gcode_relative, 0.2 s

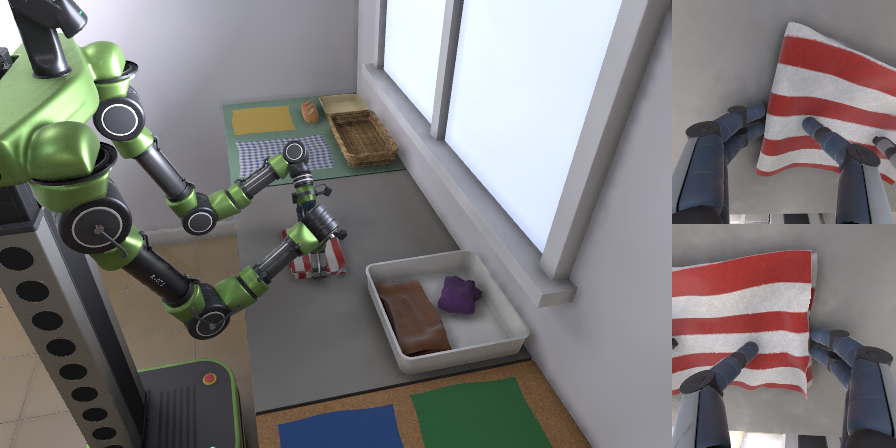R 532 35 20, 0 10 -99, -4 -99 -10, 57, tips 0 -37 145, 12 37 146, -12 37 146. L 542 209 19, 1 -10 -99, 12 -99 10, 40, tips 0 29 145, 12 -29 146, -12 -28 146. Base. Camera 346 -1033 975, 18 78 -60, 97 -23 -1

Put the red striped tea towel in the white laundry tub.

T1 G91 G1 X0.9 Y4.4 Z-0.4 A0.0 B0.0 C0.0 S47.8
T1 M100 (thumb) 0.0 3.1 0.0
T1 M100 (index) 0.0 -2.8 -0.1
T1 M100 (middle) 0.0 -2.7 -0.1
T2 G91 G1 X-0.1 Y-3.1 Z0.1 A0.0 B0.0 C0.0 S31.2
T2 M100 (thumb) 0.0 -3.2 0.0
T2 M100 (index) 0.0 2.8 -0.1
T2 M100 (middle) 0.0 1.9 0.0
